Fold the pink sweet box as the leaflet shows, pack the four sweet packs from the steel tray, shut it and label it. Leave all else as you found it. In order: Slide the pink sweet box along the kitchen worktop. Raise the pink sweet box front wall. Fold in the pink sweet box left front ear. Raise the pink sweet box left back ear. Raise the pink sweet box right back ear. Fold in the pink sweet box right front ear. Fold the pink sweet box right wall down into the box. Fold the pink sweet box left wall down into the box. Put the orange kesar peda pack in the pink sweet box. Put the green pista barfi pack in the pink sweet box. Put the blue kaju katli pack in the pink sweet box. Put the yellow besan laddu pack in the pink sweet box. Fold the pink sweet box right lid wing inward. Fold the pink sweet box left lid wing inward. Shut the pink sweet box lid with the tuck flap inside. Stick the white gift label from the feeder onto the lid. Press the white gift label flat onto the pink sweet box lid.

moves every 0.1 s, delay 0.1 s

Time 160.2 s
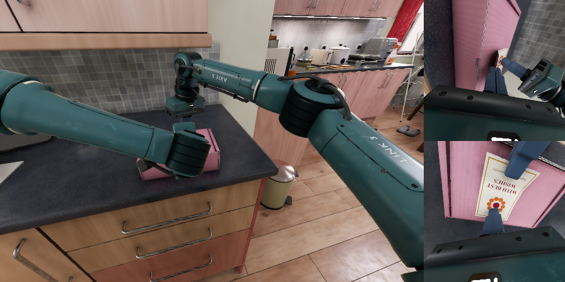C533 R477571365485599503426491434000e544528318 L481567347482550585490413549000e423509287

hold
L500499500500500500514
L500497501
L500495501
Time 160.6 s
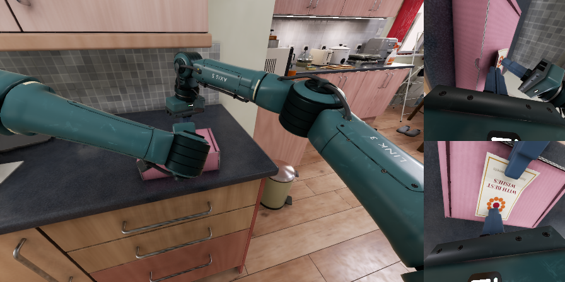C533 R477571365485599503426491434000e544528318 L481566347482550585490413549006e423509287

R500509500 L500495500
L499496494
R500508500 L499497487
R500499500 L498496478499500500500e497490493
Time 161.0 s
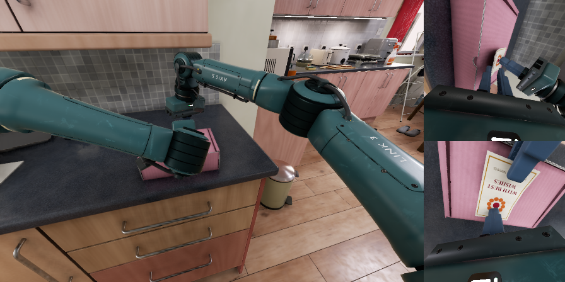C533 R477571365485599503426491434000e544528318 L481564344482550585490413549014e423507286

R501490498 L496494472498500499526
R503487486e513489499 L488491473497500499500
R505491474 L479489479495500499500
R505503476 L469487484492500499500
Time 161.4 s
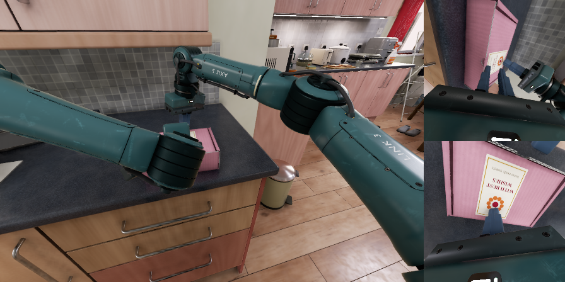C533 R478568360486599503426491434000e549524318 L476560333483554583489416552032e416502281

R503511486 L461486487490500498500
R501514494 L456484487489500498500
R500511499 L455484487489500498500e454500461
R500507500 L458484487490500498500
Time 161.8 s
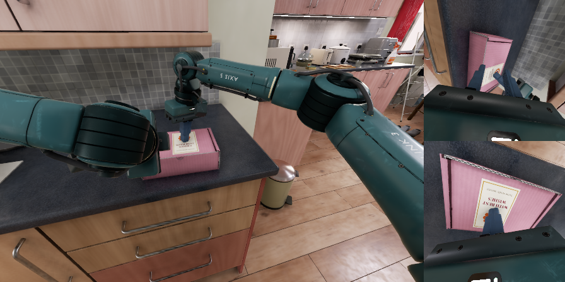C533 R479571356486599503426491434000e553526318 L461555328485564575487424563040e396502266

R500505500 L461485488490499498500
R500497500 L470489491492499499500
R501489498 L481493495495500500500
R503486486 L492497498498500500500
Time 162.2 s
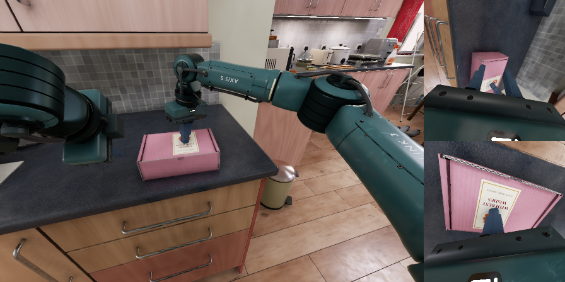C533 R479570356486599502426491434000e553525318 L446549323487574566485433572040e385505255

R505492474
R505503476 L500500500
R503511486
R501514495
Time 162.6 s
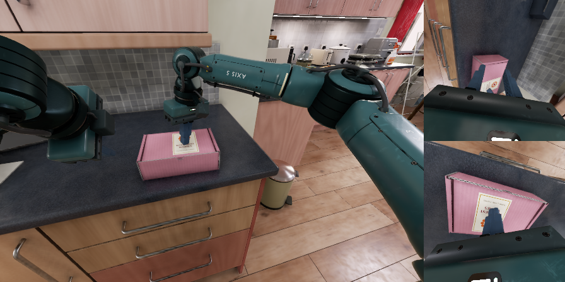C533 R481570347486599503426491434000e558524318 L445549323487574566485433573040e385505254

R500512499
R500507500 L500500500
hold
hold
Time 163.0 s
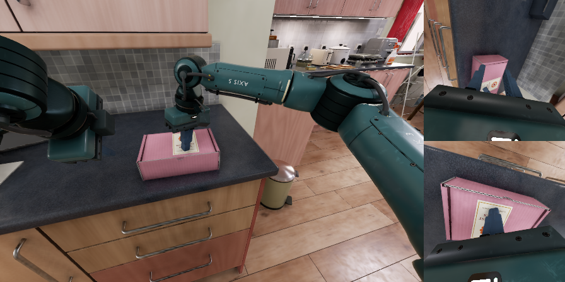C533 R481572347485599503426491434000e559525319 L445549323487574566485433573040e385505255

hold
R500498500
R501491500499500500540
R503482499
R508476498
R519477496
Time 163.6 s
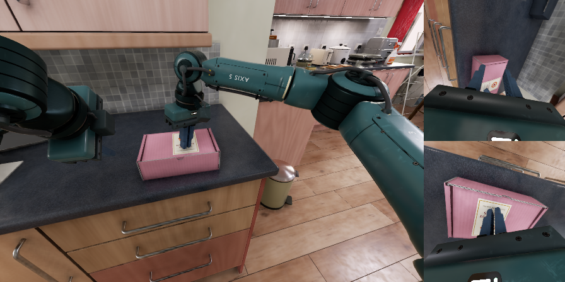C533 R482567346485599502426490434014e560522318 L445549323487574566485433573040e385505254

R529480494
R537482491
R541482490
R542483490
